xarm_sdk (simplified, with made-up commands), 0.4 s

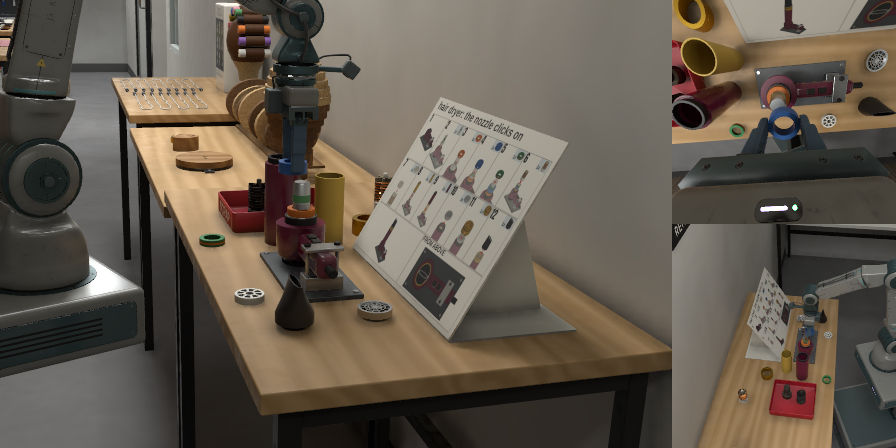R 423 -143 178, -1 0 -100, -36 -93 1, 44. Base. Camera -388 -1275 471, 60 75 -27, 79 -62 3
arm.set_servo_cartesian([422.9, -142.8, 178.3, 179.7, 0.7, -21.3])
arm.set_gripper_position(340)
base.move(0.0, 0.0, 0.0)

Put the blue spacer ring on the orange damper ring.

arm.set_servo_cartesian([441.8, -141.0, 169.4, 179.9, 0.3, -21.3])
arm.set_gripper_position(293)
